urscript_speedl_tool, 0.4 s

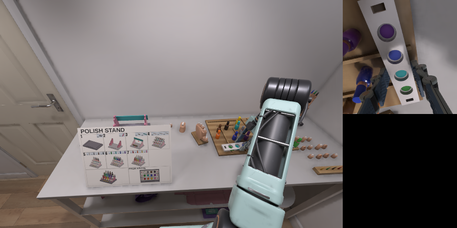R 411 663 505, -27 96 -4, 13 -1 -99, 43. Base. Head -2 40. Camera 713, 0 65 76, 100 0 0

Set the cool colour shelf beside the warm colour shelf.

speedl(in_tool([-0.057, -0.002, -0.171, 0.00, 0.00, 0.00]), a=5)
rq_move(193)
set_base([0.000, 0.000, 0.000])
set_head([0.00, 0.00])
